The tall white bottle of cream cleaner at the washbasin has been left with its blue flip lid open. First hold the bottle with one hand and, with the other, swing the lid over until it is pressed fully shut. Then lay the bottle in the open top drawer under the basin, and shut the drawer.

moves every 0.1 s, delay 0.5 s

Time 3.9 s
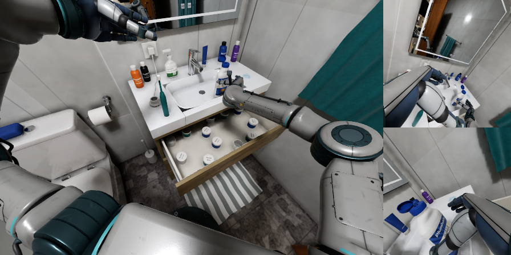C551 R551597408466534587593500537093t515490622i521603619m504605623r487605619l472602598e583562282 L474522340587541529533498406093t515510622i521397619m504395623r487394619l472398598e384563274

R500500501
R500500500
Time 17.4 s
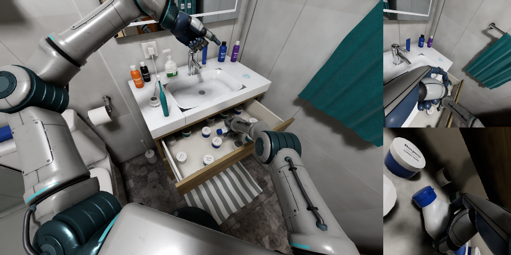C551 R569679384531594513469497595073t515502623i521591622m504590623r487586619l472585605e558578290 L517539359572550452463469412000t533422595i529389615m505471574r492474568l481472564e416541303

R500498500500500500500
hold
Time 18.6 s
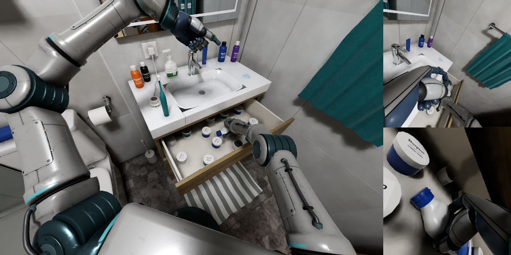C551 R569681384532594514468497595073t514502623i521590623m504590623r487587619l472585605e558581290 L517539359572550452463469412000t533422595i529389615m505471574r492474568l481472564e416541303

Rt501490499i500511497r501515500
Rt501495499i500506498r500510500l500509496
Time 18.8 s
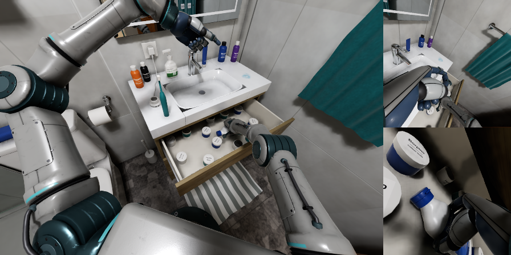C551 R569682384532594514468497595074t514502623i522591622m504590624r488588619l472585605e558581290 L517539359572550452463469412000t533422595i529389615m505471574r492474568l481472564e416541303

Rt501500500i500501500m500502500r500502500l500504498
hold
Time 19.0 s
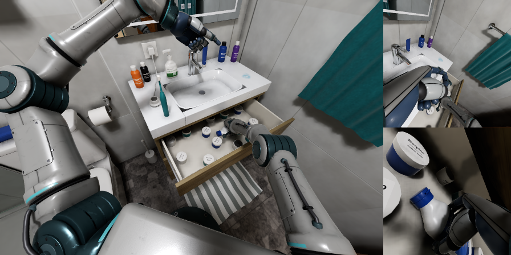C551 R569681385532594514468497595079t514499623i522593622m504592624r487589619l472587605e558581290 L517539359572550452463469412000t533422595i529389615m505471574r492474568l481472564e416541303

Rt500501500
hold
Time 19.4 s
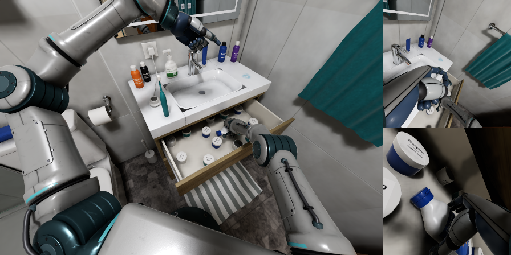C551 R569681384532594513468497595093t515490622i522603619m504603623r487604620l472599600e558581290 L517539359572550452463469412000t533422595i529389615m505471574r492474568l481472564e416541303

R500486499
R505478496
R513471491
R519465486
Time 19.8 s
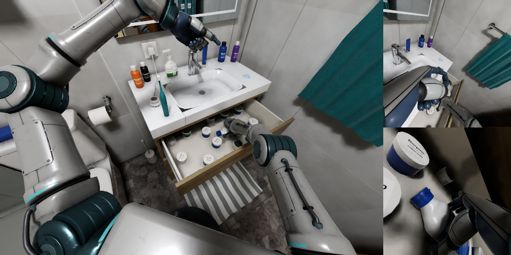C551 R569681384532594513468497595093t515492622i522602620m504603623r487603620l472600599e558581290 L517539359572550452463469412000t533422595i529389615m505471574r492474568l481472564e416541303

R522458482
R521453479
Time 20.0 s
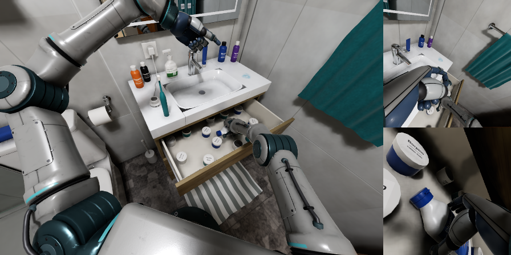C551 R569680384532594513468497595093t515492622i522602620m504603623r487603620l472600599e558580290 L517539359572550452463469412000t533422595i529389615m505471574r492474568l481472564e416541303

R517451478
R516450476
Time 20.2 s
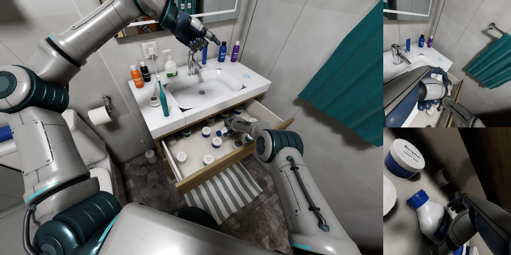C551 R570676384532594514468497595093t515492622i522602620m504603623r487603620l472600599e559574290 L517539359572550452463469412000t533422595i529389615m505471574r492474568l481472564e416541303

R515452472
R518459466500500502500
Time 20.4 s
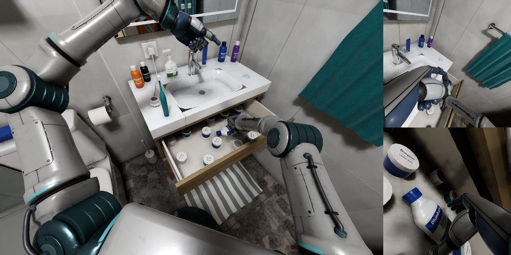C551 R573669381532594514468497595093t515492622i522602620m504603623r487603620l472600599e564565289 L517539359572550452463469412000t533422595i529389615m505471574r492474568l481472564e416541303

R522467460501498505500
R525480457502496508500
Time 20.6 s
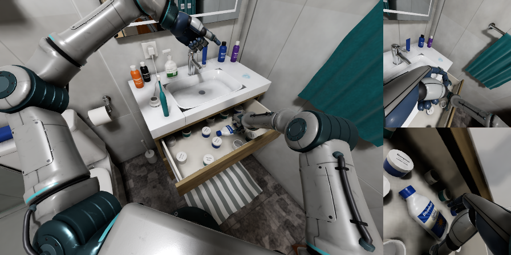C551 R578658376532594514468497595093t515492622i522602620m504603623r487603620l472600599e569554286 L517539359572550452463469412000t533422595i529389615m505471574r492474568l481472564e416541303

R525492456504494511500
R526500455505493513500
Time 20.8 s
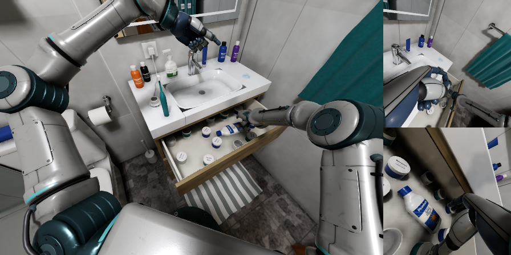C551 R581647371532594514468496595093t515492622i522602620m504603623r487603620l472600599e572543280 L517539359572550452463469412000t533422595i529389615m505471574r492474568l481472564e416541303

R526506456506493514500
R526512455506493515500
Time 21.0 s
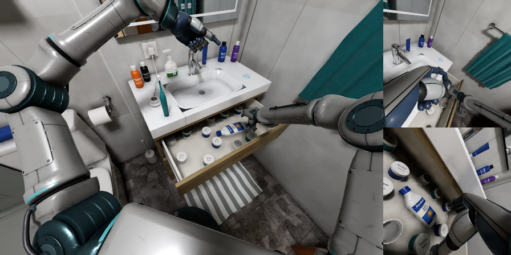C551 R585638364531594515468496595093t515492622i522602620m504603623r487603620l472600599e577534273 L517539359572550452463469412000t533422595i529389615m505471574r492474568l481472564e417541303

R525520455506493516500e538562431
R524529456506492516500
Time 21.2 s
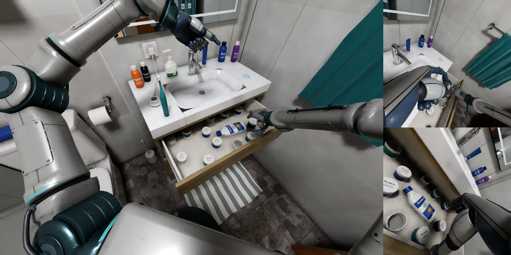C551 R589633355526595518466492594093t515492622i522602620m504603623r487603620l472600599e589530262 L517539359572550452463469412000t533422595i529389615m505471574r492474568l481472564e416541303

R517536467506493513500
R512543477504495510500e504536488
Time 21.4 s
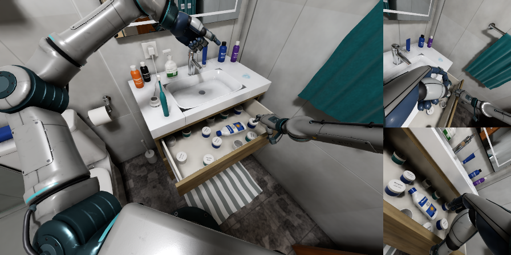C551 R594632346516596523462484591093t515492622i522602620m504603623r487603620l472600599e604535248 L517539359572550452463469412000t533422595i529389615m505471574r492474568l481472564e416541303

R505542491502497506500e502516513
R497536507501499503500
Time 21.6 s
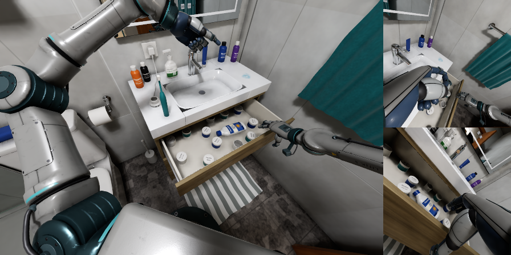C551 R598634336504596529460475588093t515492622i522602620m504603623r487603620l472600599e617546232 L517539359572550452463469412000t533422595i529389615m505471574r492474568l481472564e416541303

R490526518
R485514524
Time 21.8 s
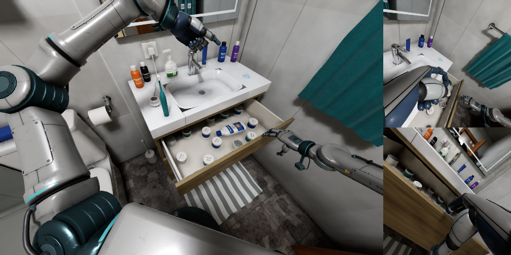C551 R602640327491594534458466584093t515492622i522602620m504603623r487603620l472600599e622561218 L517538359572550452463469412000t533422595i529389615m505471574r492474568l481472564e416541303

R482504529
R480500535r500502499
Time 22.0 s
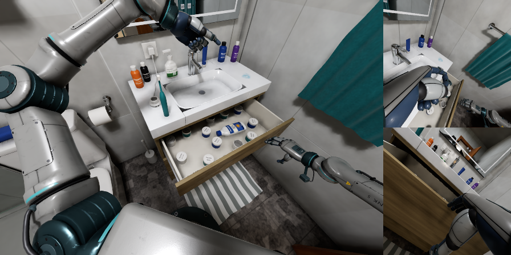C551 R604648322482592536457460581093t515492622i522602620m504603623r487603620l472600599e623569214 L517538359572550452463469412000t533422595i529389615m505471574r492474568l481472564e416541303

R476500542i499503499r500504498
R475499545m500505499r500505498 L499501502
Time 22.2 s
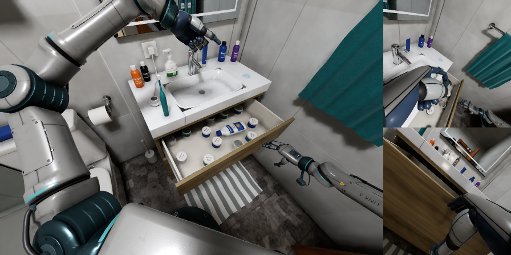C551 R604656323479591537457458580093t515492622i522602620m504603623r487603620l472600599e623571220 L517538359572550452463469412000t533422595i529389615m505471574r492474568l481472564e417541303

R474499546m500506499
R474499546i500502499r500504499
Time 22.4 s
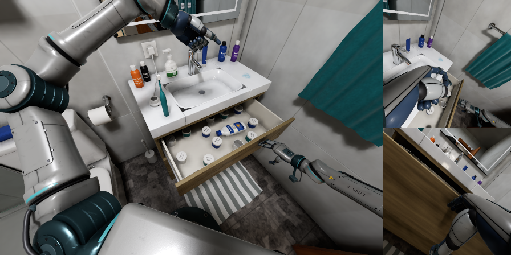C551 R601660328479591537457458580093t515492622i522601620m504601623r487602620l472600599e623573226 L517538359572550452463469412000t533422595i529389615m505471574r492474568l481472564e416541303

R475499544i500502499m500506499r500504499
R476499544i501500500
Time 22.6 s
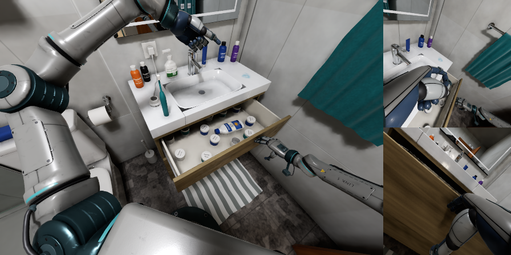C551 R597660336479591537458458580093t515492622i522600620m504599623r487600621l472600599e621574234 L517538359572550452463469412000t533422595i529389615m505471574r492474568l481472564e416541303

R478498540
R481498534i500499500r500503499
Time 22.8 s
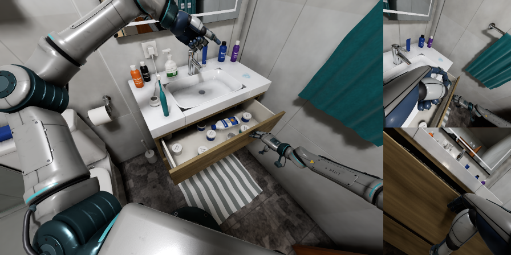C551 R592660345479591537458458580093t515492622i521601620m504600623r487602620l472600599e619575242 L517538359572550452463469412000t533422595i529389615m505471574r492474568l481472564e417541303

R485499528
R488499523m500504499r500501500
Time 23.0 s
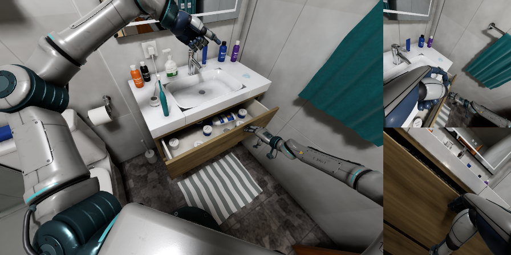C551 R587660355479591536457458580093t515492622i521602620m504602623r487603619l472600599e615576251 L517538359572550452463469412000t533422595i529389615m505471574r492474568l481472564e416541303

R491499518
R493500513r499500500
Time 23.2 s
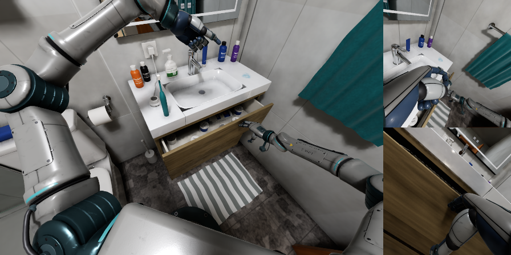C551 R582660364479591536458458580093t515492622i521603619m504602623r488603619l472600599e610578259 L517538359572550452463469412000t533422595i529389615m505471574r492474568l481472564e417541303

R496500507m499503499r499500500
Rr500499500
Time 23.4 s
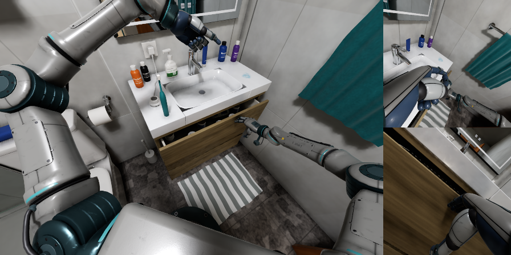C551 R578660371479591536457458580093t515492622i522602620m504604623r488605619l472600599e605579265 L517538359572550452463469412000t533422595i529389615m505471574r492474568l481472564e417541303

Rm500499500
Rm500497501r501499500
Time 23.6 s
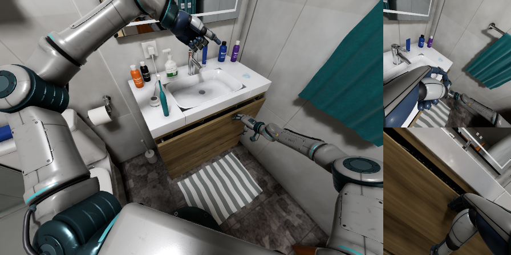C551 R575660377479591536457458580093t515492622i521601619m504604623r488605619l472600599e601580270 L517538359572550452463469412000t533422595i529389615m505471574r492474568l481472564e417541303

hold
hold
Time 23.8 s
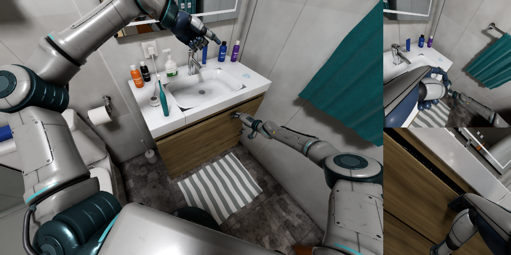C551 R573660380479591537457458580093t515492622i521602619m504604623r487605619l472600599e599580272 L517538359572550452463469412000t533422595i529389615m505471574r492474568l481472564e417541303

hold
R501501500
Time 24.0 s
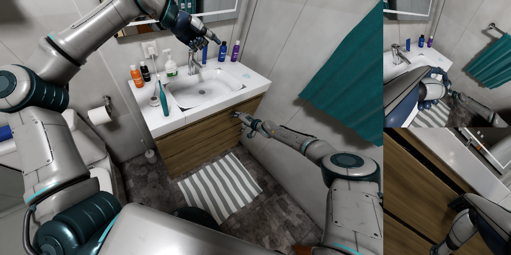C551 R573659380480591537457458580093t515492622i521602619m504607622r487605619l472600599e598581273 L517538359572550452463469412000t533422595i529389615m505471574r492474568l481472564e417541303

hold
R500501500
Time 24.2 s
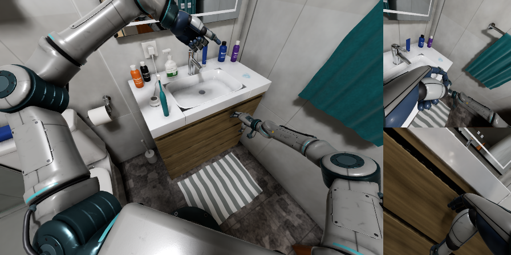C551 R573659380480591537457458580093t515492622i521602619m504605622r488604619l472600599e598581273 L517538359572550452463469412000t533422595i529389615m505471574r492474568l481472564e417541303

hold
hold
R503497494
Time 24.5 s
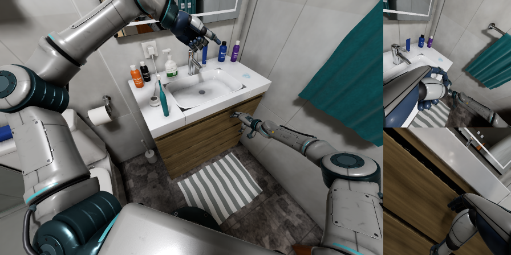C551 R573659380480591537457458580093t515492622i521602619m504604623r488604619l472600599e598581273 L517538359572550452463469412000t533422595i529389615m505471574r492474568l481472564e417541303

R507495487
R514491477
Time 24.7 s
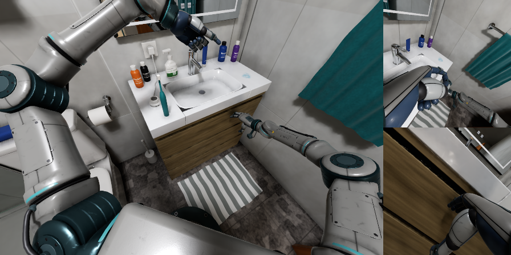C551 R573660380480591537457458580093t515492622i521602619m504604623r488604619l472600599e598581273 L517538359572550452463469412000t533422595i529389615m505471574r492474568l481472564e417541303

R517488470
R519485466
